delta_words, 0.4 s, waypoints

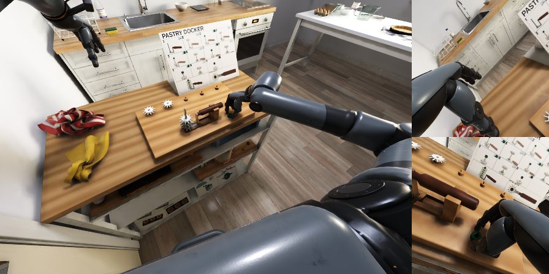R 115 477 510, -16 98 -9, -42 1 91, 9, tips 17 28 124, 25 62 125, 6 44 75, -13 40 67. L -386 243 557, 0 100 0, 31 0 -95, 96, tips 17 13 122, 29 -106 123, 6 -107 125, -18 -107 121. Camera 523, 0 79 61, 100 0 0

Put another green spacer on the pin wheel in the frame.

R left 1 up 43 close 9t501511497i499490496m500500495r500500495 L right 0
